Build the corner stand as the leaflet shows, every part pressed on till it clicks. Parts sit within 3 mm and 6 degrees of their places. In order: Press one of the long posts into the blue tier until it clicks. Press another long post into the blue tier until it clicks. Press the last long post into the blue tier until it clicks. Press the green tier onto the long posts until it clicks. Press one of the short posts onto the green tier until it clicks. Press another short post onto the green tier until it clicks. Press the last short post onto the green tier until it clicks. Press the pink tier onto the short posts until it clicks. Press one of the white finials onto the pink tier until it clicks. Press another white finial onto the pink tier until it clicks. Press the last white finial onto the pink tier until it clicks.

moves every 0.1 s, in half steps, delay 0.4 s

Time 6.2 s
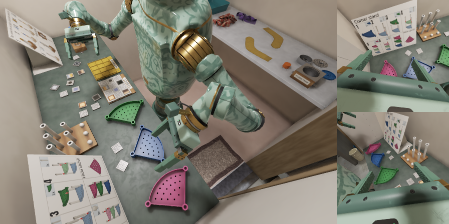C555 R406610405522550416403507479110e412633500 L494607293433567468484529594110e580619329

hold
B499500503
B497501510
B493502521
B490503533
B487504543
B484504552
B481505561
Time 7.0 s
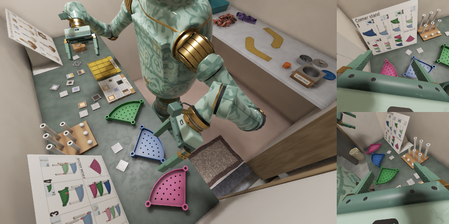C555 R407610403523550417403507477110e411633499 L497607293433567467483529594110e581619330

B478505569
B477506574
B475506578
B474506582
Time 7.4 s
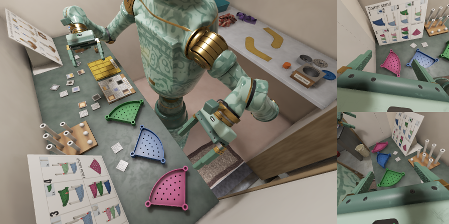C555 R417610392534550421407507464110e409633490 L520607295438567459470529591110e597619341

B474506584
B474506583
B474506581
B475505579
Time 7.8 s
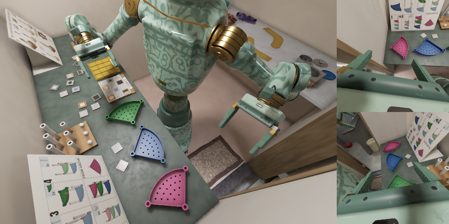C555 R436610378550550430417507445110e408633471 L559607305449567446451529582110e622619366

B477505575
B479505568
B481505560
B484504553
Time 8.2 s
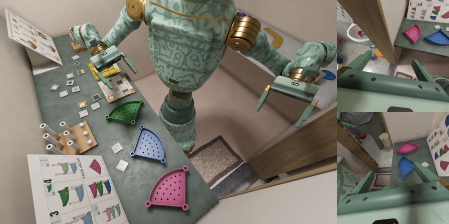C555 R461610367566551444432507427110e410633451 L597607325463567436433529569110e644619399

B487504544
B490503533
R498500499 L498500499 B493502522
B496501511
